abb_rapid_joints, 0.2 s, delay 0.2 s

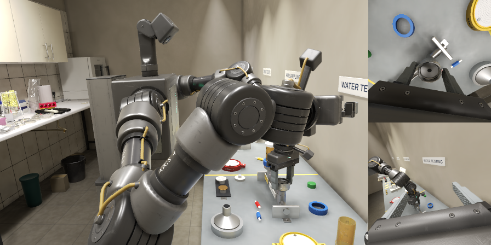R joints 13 68 34 112 -62 31 -104, 474 -423 439, 61 78 -12, 79 -61 7, 110. L joints 103 -23 -123 65 -60 27 -58, 515 -109 104, 0 1 -100, -85 -52 0, 64. Torso joints 710. Base. Camera 234 -935 541, -7 97 -23, 100 6 -6
T_ROB_R: MoveAbsJ [13.4,68.4,33.8,111.8,-62.4,31.5,-103.7], vmax, fine, tool0;
T_ROB_R: g_MoveTo 110.0;
T_ROB_L: MoveAbsJ [102.9,-22.6,-123.2,64.8,-59.6,26.5,-57.7], vmax, fine, tool0;
T_ROB_L: g_MoveTo 64.0;
Set_torso [709.8];
Set_base [0.0,0.0,0.0];

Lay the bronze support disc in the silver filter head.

T_ROB_R: MoveAbsJ [13.4,68.4,33.9,111.9,-62.4,31.4,-103.6], vmax, fine, tool0;
T_ROB_L: MoveAbsJ [108.8,-16.9,-114.9,73.0,-63.3,27.0,-64.7], vmax, fine, tool0;
Set_base [0.2,0.0,0.0];
